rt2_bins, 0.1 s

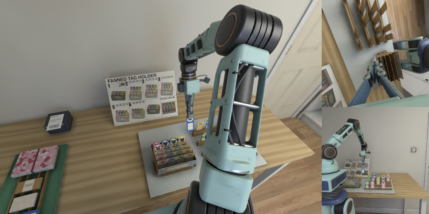R 449 -155 221, -39 0 -92, -92 0 39, 0. Base. Head -15 45. Camera -2 114 782, 68 -18 -71, -26 -97 0

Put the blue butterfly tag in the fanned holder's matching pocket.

0 127 147 127 128 136 128 255 128 128 128 128 128
